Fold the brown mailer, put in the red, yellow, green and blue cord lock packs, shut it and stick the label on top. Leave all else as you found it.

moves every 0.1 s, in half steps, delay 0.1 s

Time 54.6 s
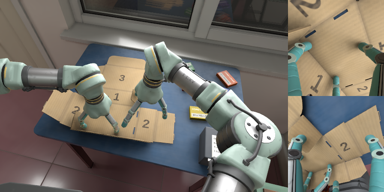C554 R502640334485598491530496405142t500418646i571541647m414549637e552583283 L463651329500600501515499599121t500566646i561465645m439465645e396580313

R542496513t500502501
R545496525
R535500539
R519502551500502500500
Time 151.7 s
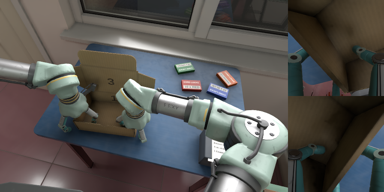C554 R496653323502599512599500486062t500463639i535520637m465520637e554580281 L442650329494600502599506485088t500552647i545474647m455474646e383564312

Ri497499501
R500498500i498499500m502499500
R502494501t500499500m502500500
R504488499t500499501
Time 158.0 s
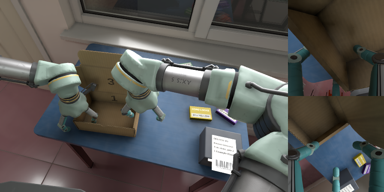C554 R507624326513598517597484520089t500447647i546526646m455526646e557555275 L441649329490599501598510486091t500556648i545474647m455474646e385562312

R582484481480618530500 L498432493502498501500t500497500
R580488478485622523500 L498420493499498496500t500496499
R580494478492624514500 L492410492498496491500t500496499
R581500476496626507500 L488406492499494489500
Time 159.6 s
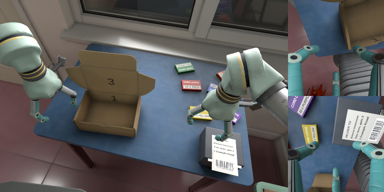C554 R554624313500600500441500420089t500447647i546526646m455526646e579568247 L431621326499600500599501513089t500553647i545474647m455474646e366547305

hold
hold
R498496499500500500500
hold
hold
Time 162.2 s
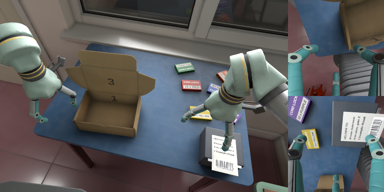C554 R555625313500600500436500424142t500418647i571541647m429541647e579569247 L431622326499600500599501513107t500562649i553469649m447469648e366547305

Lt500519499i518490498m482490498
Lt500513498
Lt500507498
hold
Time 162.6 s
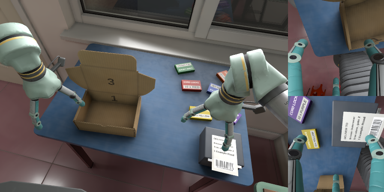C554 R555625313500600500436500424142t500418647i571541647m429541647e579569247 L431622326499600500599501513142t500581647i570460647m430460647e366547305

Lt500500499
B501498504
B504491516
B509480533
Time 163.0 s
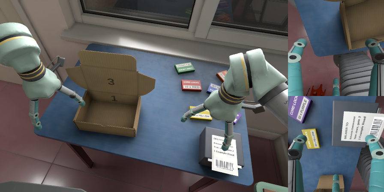C554 R554624313500600500436500423142t500418647i571541647m429541647e580569247 L430621326499600500599501513142t500582646i571460647m429460647e366547305

L502498501 B515469550
B519462562
B522457570
B522456574
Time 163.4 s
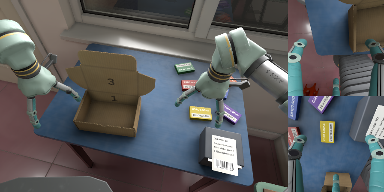C554 R551625334500600500448500415142t500418647i571541647m429541647e584569268 L427622329499600500596501527142t500582646i571460647m429460647e366547299

B522457573
B520461566
B516467554
B511477539
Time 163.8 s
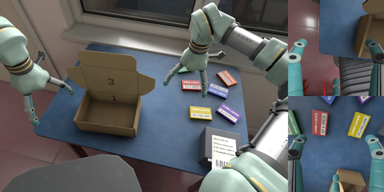C554 R542625360500600500465500406142t500418647i571541647m429541647e587569303 L421621331499600499589501545142t500582646i571460647m429460647e366547290

B506488521
hold
hold
hold
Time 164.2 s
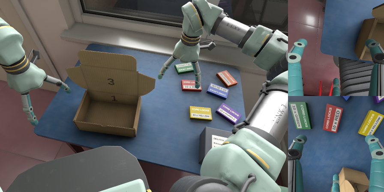C554 R538624367500600500470500405142t500418647i571541647m429541647e586569316 L419621331499600499587501550142t500582646i571460647m429460647e366547286

hold
hold
hold
hold
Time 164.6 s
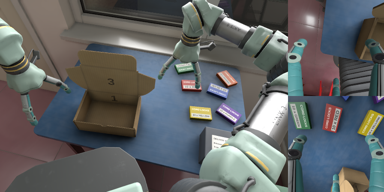C554 R538625367500600500470500405142t500418647i571541647m429541647e586569315 L419621331499600499587501550142t500582646i571460647m429460647e367547287

hold
R514508504500508500500t500505500i495497500m504497500 Lt500494501i496502500m505502500
R532522513500516500500t500512500i489494500m510494500 Lt500487501i490505500m511506500
R557546526500528500500m510494500 Lt500488500i490505500
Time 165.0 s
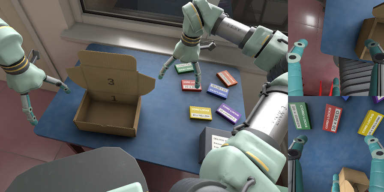C554 R539625367500600500469500405141t500421647i568539647m432539647e586569315 L419621331499600499587501550141t500578647i568461647m432461647e367547287

R572564532501536498500t500509499i491495499m509495499 Lt500491499i491505499m510506499
R570576532501536498500t500506500i491494500m509495500 Lt500494499i491505499m510506499
R557578526502530499500t500506500i490494500m510494500 Lt500495500i491505500m510506500
R537566516502520501500t500506500i489494500m510494500 L499498498t500495500i490506500m510506500
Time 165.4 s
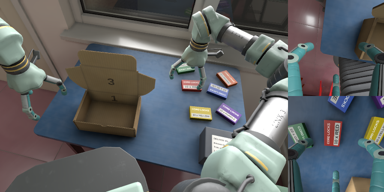C554 R550637373500600499450499413111t500434647i554531647m446531647e589575313 L419621331499600499587501550109t500565646i554469647m448470646e367547287

R521550508t500507500i490494500m510494500 Lt500494500i491505500m505503500
R508530502t500507500i496498500m504498500 Lt500492500i496502500m505503500
Rt500508500i496498500m504498500 Lt500491500i497502500
R499502498t500508500 Lt500500501i495503500m506503500
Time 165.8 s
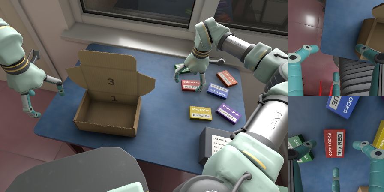C554 R553644374500600500446500416093t500442647i546526647m454527647e589578313 L419621331499600499587501550094t500558646i547473647m454473646e367547287

Rt500500499i494497500m506497500 Lt500489500i479512497m520511497
Rt500511499i480488497m520488497 Lt500498500i499500500m499500500
Rt500503500i501500500m500499500 Li502499500m498499500
Ri505503500m495502500 Lt500502500i510494501m490494501
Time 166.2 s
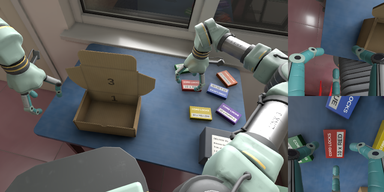C554 R553644374500600500446500416070t500450646i534520646m465520646e589578313 L419621331499600499587501550076t500551647i537478646m462478646e367547287

hold
R499494496
hold
hold
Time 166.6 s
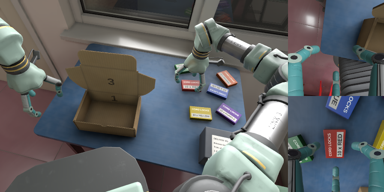C554 R553644374500600500446500416083t500450647i543525646m457524646e589578313 L419621331499600499587501550087t500552647i545474647m456474646e367547287

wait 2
R502512501501500498500
R503528503
R503540503
R502540501
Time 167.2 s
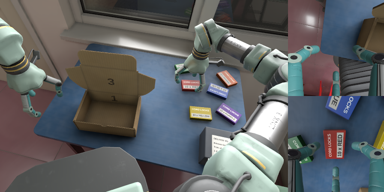C554 R553646374500600500446500416084t500450647i543525646m457525646e589578313 L419621331499600499587501550088t500552647i545474647m455474646e367547287

R500526500
hold
hold
hold
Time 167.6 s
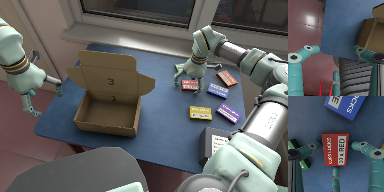C554 R554651374500600500446500416084t500450647i543525646m457525646e588581314 L419621331499600499587501550088t500552647i545474647m455474646e367547287

hold
Rt500508500i493496500m508496500
Rt500512500i490494500m511494500
Rt500512500i490494500m511494500
Rt500512500i490494500m510494500
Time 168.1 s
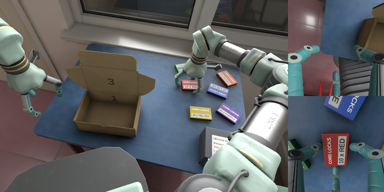C554 R554651375500600500446500416067t500459647i537521646m464521646e588581314 L419621331499600499587501550088t500552647i545474647m455474646e367547287

Rm510495500
Rt500504499i495497499m504498499
Rt500507497i490493497m509495497
Rt500511496i485491495m513492495
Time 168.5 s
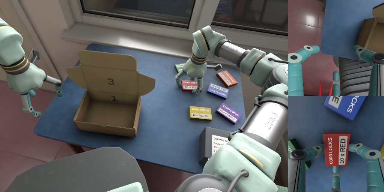C554 R554651374500600500446500416060t500462647i534520647m468519647e588581314 L419621331499600499587501550088t500552647i545474647m455474646e367547287

hold
Rm512493496
Ri488490496m508496497
Ri488489496
hold
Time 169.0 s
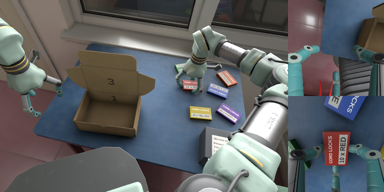C554 R554651374500600500446500416056t500463646i532520646m471516645e588581314 L419621331499600499587501550088t500552647i545474647m455474646e367547287

hold
R501476498500498500500
R499450496
R489418480
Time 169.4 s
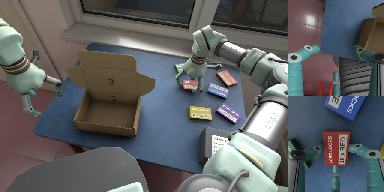C554 R554649374500600500447500415056t500463646i532520646m471517645e589580314 L419621331499600499587501550088t500552647i545474647m455474646e367547287

R477400456i488488496m508496498
R454408419500502500500
R436428385500504500500
R422450361
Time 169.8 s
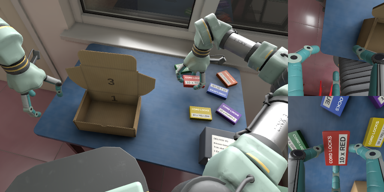C554 R550636367500600500447501415056t500463646i533519646m471517645e591576311 L419621331499600499587501550088t500552647i545474647m455474646e367547287

R416462351500504500500
R413466348498504501500
R410466349498504501500i489488496e498490501
R397468360498504501500e476484529
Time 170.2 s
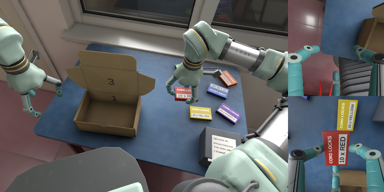C554 R537630344500600501445501417056t500463646i533519646m471517645e595575306 L419621331499600499587501550088t500552647i545474647m455474646e367547287

R382472379498504499500e446478562
R359480416498504499500m506497499
R343486453498504499500
R329492489498504501500
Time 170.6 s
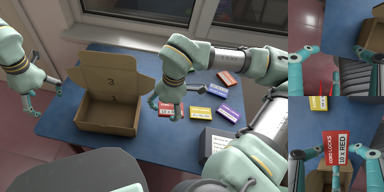C554 R515626326501600501443501418056t500463646i533519646m472517646e584571318 L419621331499600499587501550088t500552647i545474647m455474646e367547287

R324496508498504501500
R323496518499504502500
R327500519499504502500
R335512521501504502500
